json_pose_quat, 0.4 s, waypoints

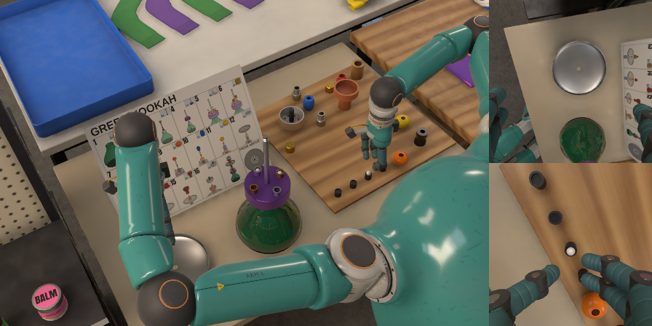R 357 -156 82, 1 0 -100, 88 -47 0, 21, tips 0 -20 145, 12 19 146, -12 18 146. L 453 404 274, 1 0 -100, 93 -36 1, 126, tips 0 75 145, 12 -74 147, -12 -74 147. Base. Camera -228 661 1231, 53 -37 -76, -63 -78 -5
{"right": {"position": [0.357, -0.156, 0.082], "rotation": [0.001, 0.859, 0.513, 0.004], "gripper": 0.021, "thumb": [0.000, -0.020, 0.145], "index": [0.012, 0.019, 0.146], "middle": [-0.012, 0.018, 0.146]}, "left": {"position": [0.453, 0.404, 0.274], "rotation": [0.001, 0.824, 0.567, 0.003], "gripper": 0.126, "thumb": [0.000, 0.075, 0.145], "index": [0.012, -0.074, 0.147], "middle": [-0.012, -0.074, 0.147]}, "base": [0.000, 0.000, 0.000]}

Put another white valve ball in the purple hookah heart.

{"right": {"position": [0.357, -0.156, 0.038], "rotation": [0.000, 0.859, 0.513, -0.001], "gripper": 0.022, "thumb": [0.000, -0.019, 0.145], "middle": [-0.012, 0.019, 0.146]}}
